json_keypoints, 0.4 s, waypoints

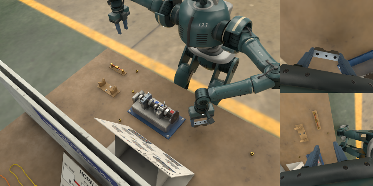R 328 -317 314, 0 0 -100, -100 0 0, 40. L 439 270 49, 0 0 -100, 74 -67 0, 67. Base. Camera 1056 628 1141, -41 -51 -76, -66 73 -14
{"right": {"points": [328.0, -317.6, 433.8, 358.6, -317.3, 313.9, 298.2, -317.5, 313.8]}, "left": {"points": [438.4, 270.7, 169.1, 471.5, 241.2, 49.3, 406.5, 299.7, 48.9]}, "base": [0.0, 0.0, 0.000]}

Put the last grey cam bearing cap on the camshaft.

{"right": {"points": [327.9, -317.7, 433.8, 358.7, -317.4, 313.9, 297.7, -317.6, 313.8]}, "left": {"points": [447.7, 246.5, 277.5, 479.3, 222.2, 157.8, 418.0, 270.1, 157.2]}, "base": [-0.2, 0.1, 0.000]}
